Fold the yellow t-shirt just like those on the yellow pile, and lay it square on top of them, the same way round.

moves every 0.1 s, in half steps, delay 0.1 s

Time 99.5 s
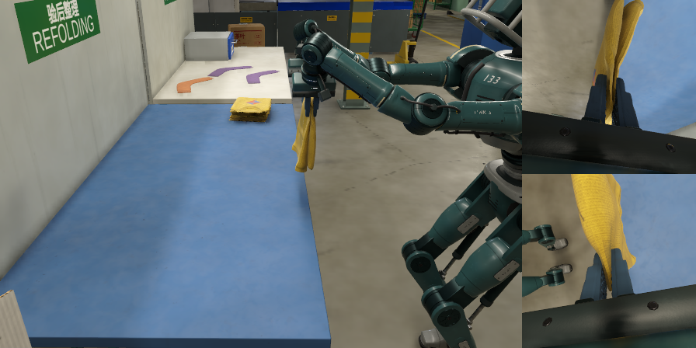C526 R534600577500590456400501502008e596588621 L534600550501590544400500502008e596585503

hold
hold
hold
hold
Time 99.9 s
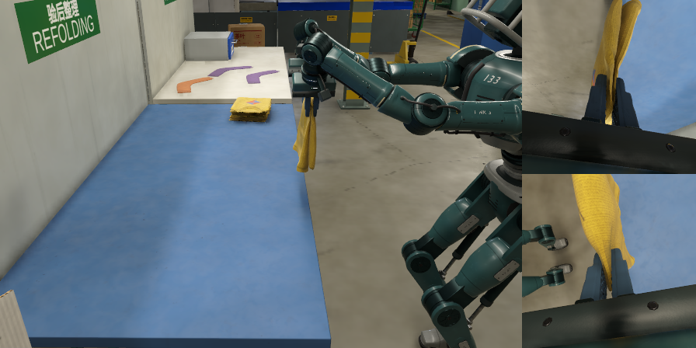C526 R535599577500590456400501502008e596588621 L534600550501590544400500502008e596585503

hold
hold
hold
hold
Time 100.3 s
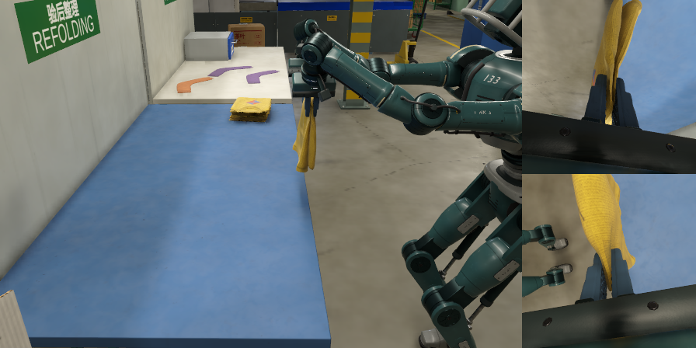C526 R534599577500590456400501502008e596588621 L534600550501590544400500502008e596585503

R504500498 L502500498500502498500
R506500494500502498500 L506500494
R510500492500504498500e500506508 L508498492500504498500
R512500488500504498500e500504512 L508500488
R514500488500504498500e500506510 L510500488500504498500
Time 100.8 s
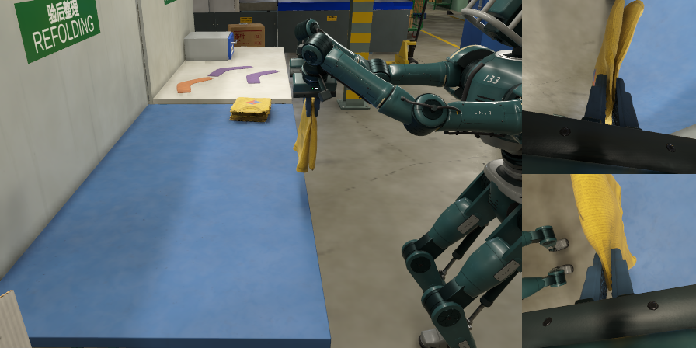C526 R536599576500590456400502503008e596589622 L535600548503590544400501503008e596585502

R518500484500506496500e502510508 L512500484500506498500e500500480
R522500482500508496500e500510512 L516498482498508498500e500500478
R526500478500508496500e502510514 L518498478498508496500e504500478
R530498474500510496500e500508512 L522498476500510496500e502502474
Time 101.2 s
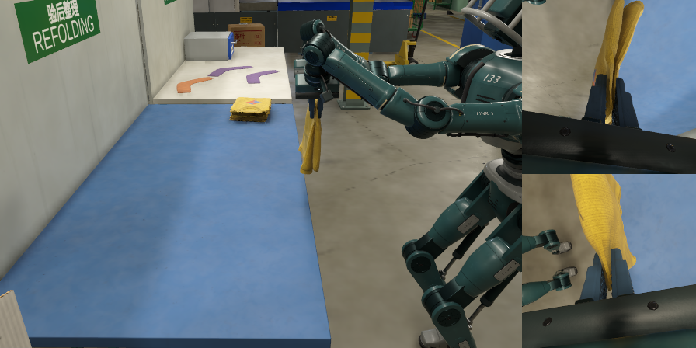C526 R539599573499590457400503508008e596591625 L537600545505590543400502507008e597586498

R534498470500512494500e502508512 L522496468500512496500e504496468
R540498464500512494500e502504516 L528498464500514494500e504496462
R544498458498514494500e502498518 L532498462498516494500e510494460
R550498454498516492500e502494518 L534498458498516494500e510488454
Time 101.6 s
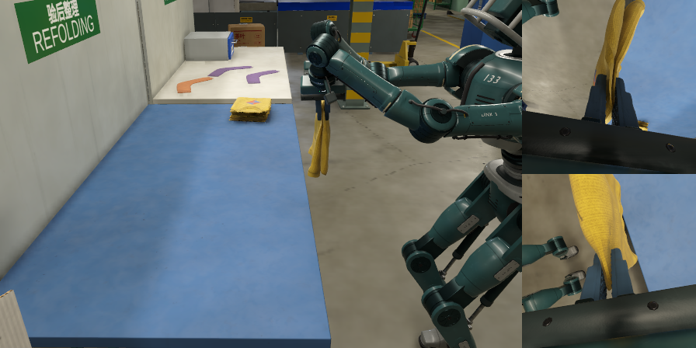C526 R547599567499590457401506515007e596593628 L542599539512590542401506516008e598586491

R554498450498518492500e502486518 L538496454498518492500e516480448
R558496446498520492500e500490506 L542496450498520492500e518478446
R562496442498522492500e498500492 L544496446498522492500e522472444
R566498436498522492500 L546498444498522492500e524466444
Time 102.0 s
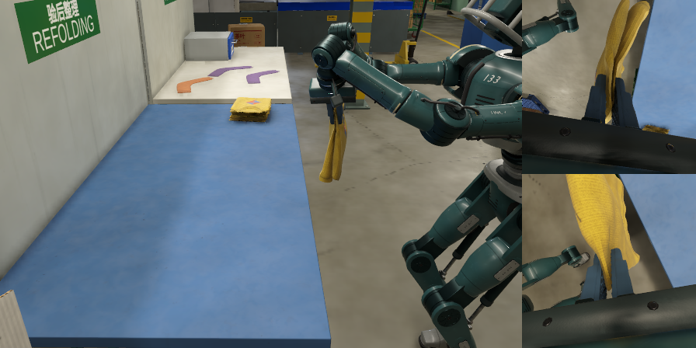C526 R558599556498590456405511528007e597591631 L550599529521590538405511528008e601582481

R568498432498522490500 L548496442496522492500e528462446
R570498430496522490500 L550496442496524492500e532458450
R572498430496524492500 L550496440496526492500e532454456
R570496428496526492500 L550496440494524492500e536452460
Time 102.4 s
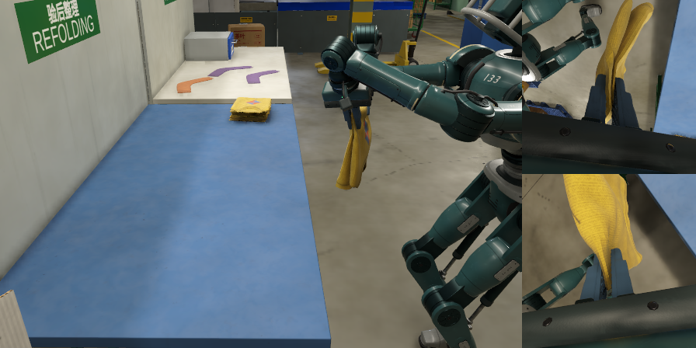C526 R573598542496589455411517542007e596592625 L561599517532589531411517543008e607575469

R570494426496526492500 L550496440494524492500e538450464
R568496428496524492500 L550496442494524492500e538452470
R566498430494522492500 L548496444494524492500e540454474
R564498432494522492500 L548498446494522492500e538454478
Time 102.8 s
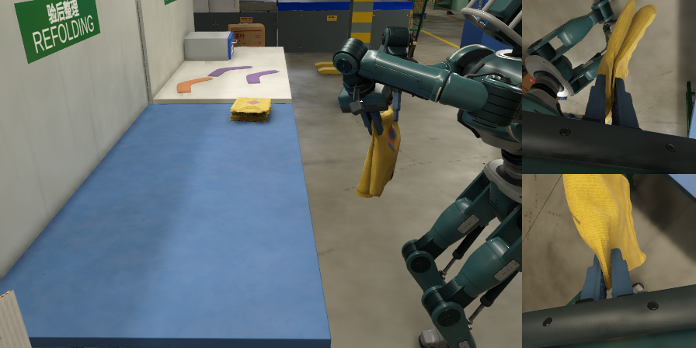C526 R588598527493589454421523557007e596591614 L571598504542588521422524557008e615564461

R562496436494522494500 L546498450494522494500e538456482
R556496438494522494500e508472456 L542498452494520496500e536460486
R552498442496520494500e508464460 L538496456494520496500e534466488
R548498446496518494500 L536496458494518494500e530472490
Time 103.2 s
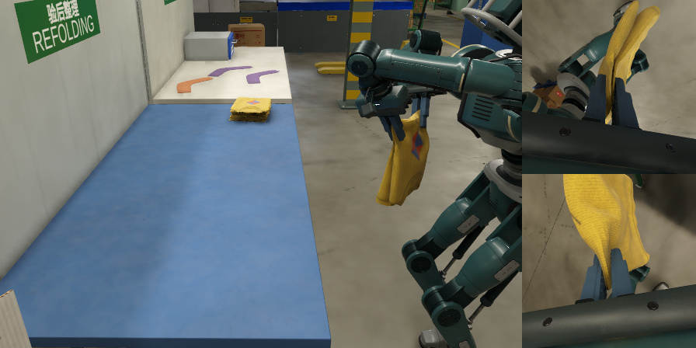C526 R601597513490587452432529568007e598588603 L581598493548587510432529568008e623555456

R544498452494516496500e512474462 L534498464494516496500e528474492
R538498456494514496500e512466472 L530498468494514496500e526478492
R534496462496512496500e512468472 L526498472496512498500e522482494
R528498468496510496500e512472476 L522498474496512498500e520486494
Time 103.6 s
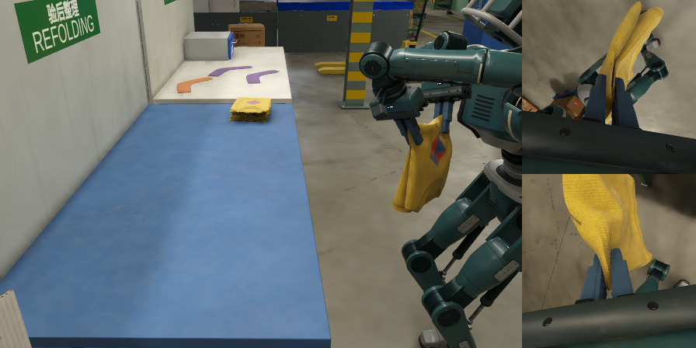C526 R611597502487586451442534574007e600581595 L589597485551586501442534574008e630550454

R524498472498510498500e512468482 L518500478496510498500e518488496
R520498476498508498500e510468486 L516498484498508498500e514488498
R518498480498506498500e510474488 L514498486498506498500e512490498
R512498484498506498500e508480492 L510498488498506498500e510494498
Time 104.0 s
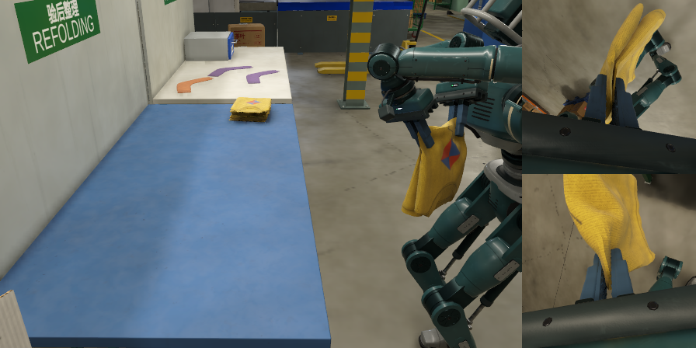C526 R616597496485586450448536577007e603575591 L593597480552585496448536577008e633547453

R510500488498506500500e506482494 L508500490e508496498
R510500490498504500500e506482496 L508500492498504500500
R510498490498502500500e506482496 L506500494498504500500
Re504488498 L504500496
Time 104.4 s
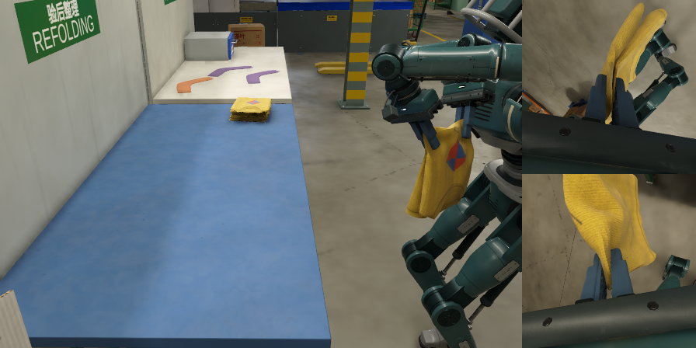C526 R618597494484585450450537579007e604571589 L595597478553585493450537578008e635546453

hold
hold
hold
R500500500500502500500
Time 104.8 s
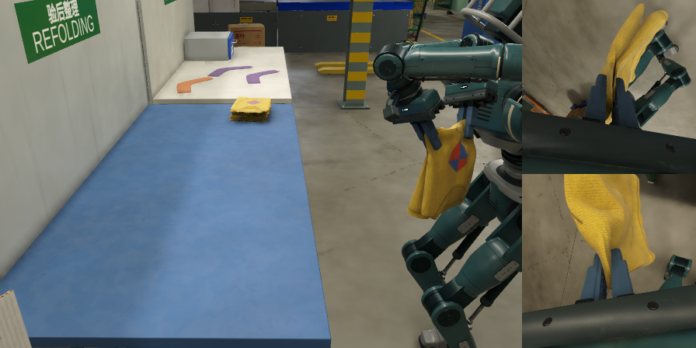C526 R619596492484585450451537579007e605569589 L595597477553585492451538579008e636546452

hold
hold
hold
hold
